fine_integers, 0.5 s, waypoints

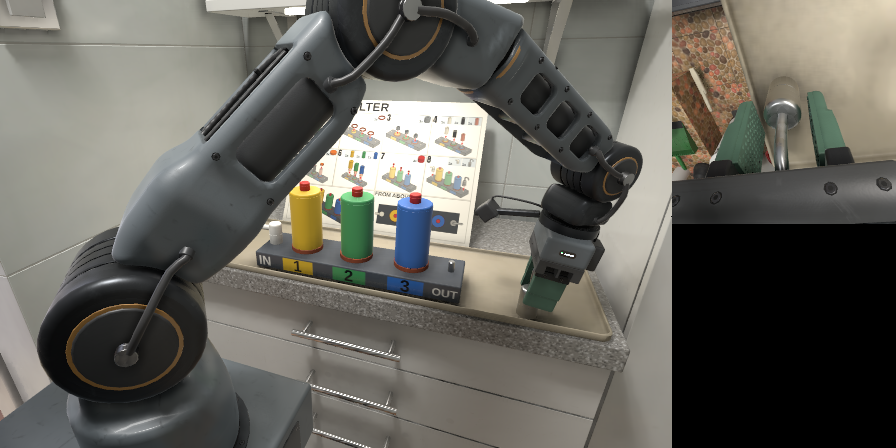R 408 -361 47, 0 15 -99, 100 1 0, 39. Camera -133 -261 364, 85 33 -40, 36 -93 -2
40818,-36084,4731,-21336,-21539,-1658,3904

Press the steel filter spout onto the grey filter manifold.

40934,-35605,5516,-21465,-21475,-1555,5
